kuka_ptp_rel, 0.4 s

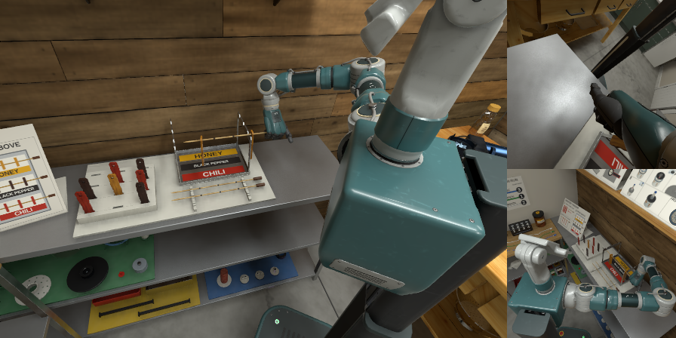R joints 68 88 -84 92 103 -90 -138, 353 -483 138, 20 -16 -97, -74 62 -26, 0, tips 54 100 78, 23 47 56, 5 45 53, -12 42 47, -29 43 48. Torso joints 759. Base. Camera 146 370 760, 23 -71 -67, -93 -37 7

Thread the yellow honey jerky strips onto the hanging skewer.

PTP_REL {A1 -1.02, A2 3.33, A3 -0.29, A4 5.81, A5 0.15, A6 1.89, A7 2.11}
